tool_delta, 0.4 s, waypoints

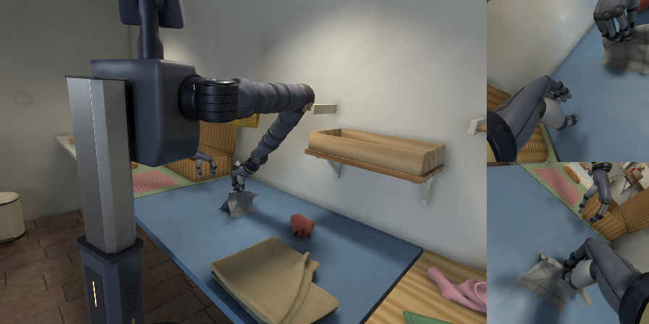R -5 467 1135, -2 100 2, -67 -3 74, 0, tips 15 33 124, 21 47 124, 5 47 125, -13 47 122, -27 49 109. L -163 448 1306, 14 99 4, -95 15 -28, 36, tips 15 -21 125, 21 -73 125, 4 -72 125, -13 -73 122, -27 -75 109. Base. Camera 556, 1 27 96, 100 -5 0

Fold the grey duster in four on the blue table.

R499498456502500500500t503529488i498484492m500492495r500500500l500501500 L500500500t500501500i500500500m500500500r500500500l500500500 B500500500
